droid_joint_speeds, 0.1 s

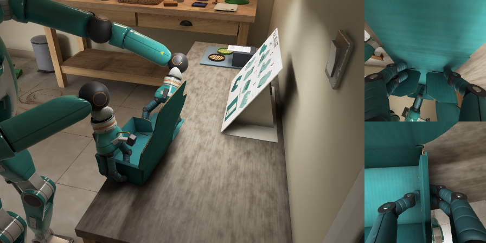R joints 66 21 -48 76 -139 94 -30, 558 -63 823, 24 -8 -97, -13 -99 5, 9, tips 0 -16 143, 12 10 145, -12 10 144. L joints 76 36 -71 28 -51 80 -7, 584 175 822, -13 -64 -76, 99 -10 -8, 73, tips 0 46 145, 12 -44 147, -12 -44 147. Torso joints 475. Base. Camera 837 -563 1383, -18 80 -57, 97 24 2

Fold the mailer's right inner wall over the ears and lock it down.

[-0.24, 0.22, 0.13, 0.38, 0.04, -0.31, -0.04, 1.00, 0.000, 0.012, -0.004, 0.000, -0.012, -0.007, 0.000, -0.012, -0.007, 0.00, -0.01, 0.00, -0.03, 0.00, 0.01, -0.01, 0.54, 0.000, 0.000, 0.000, 0.000, 0.000, 0.000, 0.000, 0.000, 0.000, 0.000, 0.000, 0.000, 0.00]
